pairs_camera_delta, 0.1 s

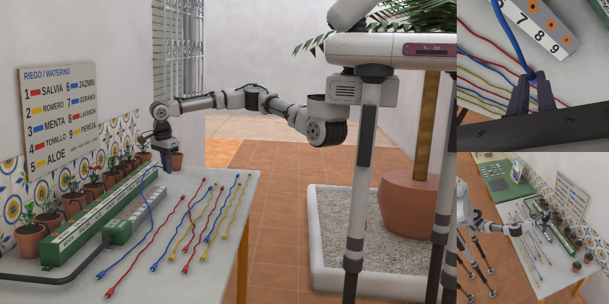R -229 61 1694, 8 94 33, -70 -18 69, 12. Base. Camera 592, 2 -97 -23

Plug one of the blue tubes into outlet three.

position x=-10 y=+2 z=-37 rotation rx=-4.8 ry=+4.5 rz=+6.4 grip=-12
